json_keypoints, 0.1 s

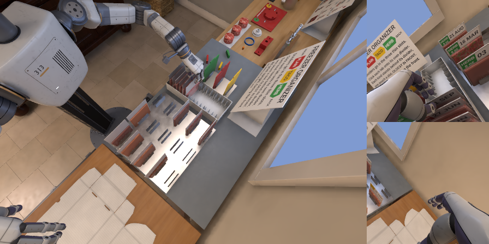R 450 -401 465, 0 0 -100, 100 0 0, 96, tips 15 -12 123, 21 106 124, 4 106 125, -13 107 122, -28 104 102. L 595 294 160, 10 -1 -100, -97 23 -10, 15, tips 15 -32 125, 24 -62 125, 6 -62 125, -10 -41 64, -22 -40 57. Base. Camera 730 -209 906, -12 33 -94, 93 37 1
{"right": {"points": [449.9, -400.8, 584.9, 391.9, -400.8, 464.9, 507.9, -400.8, 464.9], "thumb": [14.9, -12.0, 123.1], "index": [21.1, 105.7, 124.2], "middle": [3.9, 106.3, 125.3], "ring": [-12.5, 106.7, 121.6], "little": [-28.1, 104.4, 102.2]}, "left": {"points": [583.9, 295.5, 279.1, 578.6, 298.3, 157.9, 612.4, 290.3, 161.3], "thumb": [15.1, -31.9, 124.6], "index": [23.8, -61.8, 125.5], "middle": [6.0, -61.7, 125.1], "ring": [-9.8, -41.3, 63.8], "little": [-21.8, -39.8, 57.1]}, "base": [0.0, 0.0, 0.000]}

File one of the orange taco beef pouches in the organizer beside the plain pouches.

{"right": {"points": [449.8, -401.0, 584.9, 391.8, -401.1, 464.9, 507.8, -401.0, 464.9]}, "left": {"points": [583.9, 286.3, 321.1, 578.7, 289.1, 199.9, 612.5, 281.0, 203.3], "thumb": [15.3, -31.9, 124.6], "index": [23.8, -61.7, 125.5], "middle": [6.3, -62.5, 125.4], "ring": [-9.8, -41.3, 64.9], "little": [-21.8, -39.7, 58.6]}}
